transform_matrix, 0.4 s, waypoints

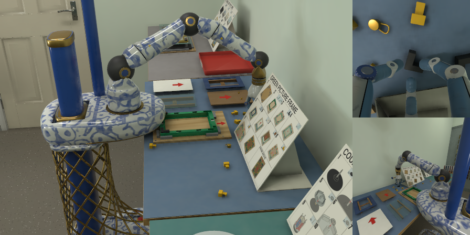R 633 4 37, 0 0 -100, 73 -69 0, 30, tips 0 -23 147, 21 12 147, -20 11 146. Base. Camera 202 -1684 901, 4 89 -45, 100 -6 -4
matrix: 0.688 0.726 0.001 0.633 0.726 -0.688 -0.001 0.004 0.000 0.002 -1.000 0.037; gripper: 0.030; thumb: 0.000 -0.023 0.147; index: 0.021 0.012 0.147; middle: -0.020 0.011 0.146
base: 0.000 0.000 0.000

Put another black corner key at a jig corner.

matrix: 0.694 0.720 0.009 0.631 0.720 -0.694 -0.005 0.004 0.002 0.010 -1.000 0.017; gripper: 0.031; thumb: 0.000 -0.022 0.146; middle: -0.020 0.012 0.146
